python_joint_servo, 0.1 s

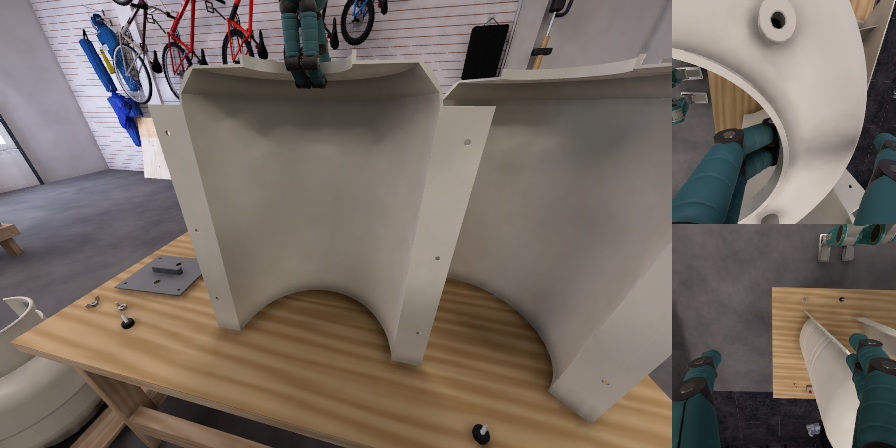R joints -12 143 3 87 -37 76 88, 387 -469 1140, 0 0 -100, 0 100 0, 126, tips 0 -75 146, 12 74 147, -12 74 147. L joints 123 43 -109 74 -62 69 45, 573 100 1090, 21 -1 -98, 98 -5 21, 68, tips 0 96 133, 12 11 129, -12 11 129. Torso joints 487. Base. Head 8 28. Camera 199 13 1072, 87 12 -47, 14 -99 0
right.servo_j([-0.202, 2.492, 0.059, 1.524, -0.642, 1.331, 1.528])
right.gripper.move(0.126)
right.move_thumb(0.000, -0.075, 0.146)
right.move_index(0.012, 0.074, 0.147)
right.move_middle(-0.012, 0.074, 0.147)
left.servo_j([2.155, 0.748, -1.907, 1.297, -1.078, 1.208, 0.784])
left.gripper.move(0.068)
left.move_thumb(0.000, 0.096, 0.133)
left.move_index(0.012, 0.011, 0.129)
left.move_middle(-0.012, 0.011, 0.129)
torso.move(0.487)
base.move(0.000, 0.000, 0.000)
head.move(0.142, 0.489)

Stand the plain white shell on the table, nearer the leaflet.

right.servo_j([-0.205, 2.493, 0.060, 1.523, -0.642, 1.331, 1.527])
left.servo_j([2.151, 0.747, -1.908, 1.299, -1.079, 1.206, 0.786])
left.gripper.move(0.064)
left.move_index(0.012, 0.014, 0.126)
left.move_middle(-0.012, 0.015, 0.125)
head.move(0.145, 0.488)
